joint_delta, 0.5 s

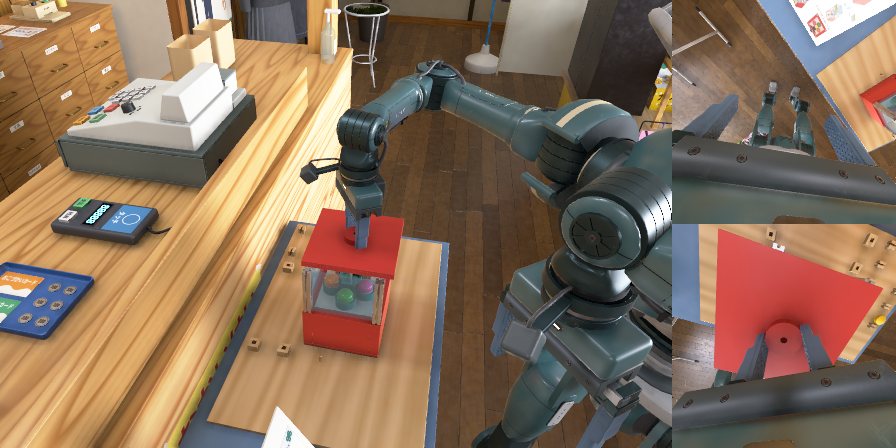R joints 99 81 -92 117 -86 95 -136, 371 -368 295, 0 0 -100, -12 -99 0, 42. L joints 112 30 -82 99 -67 105 -106, 406 94 448, 0 0 -100, 0 -100 0, 110. Torso joints 489. Base. Camera 717 275 876, -34 -72 -61, -91 42 1

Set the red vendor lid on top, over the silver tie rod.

R470550492483472477437490 L500500500501500500500500 B500500500
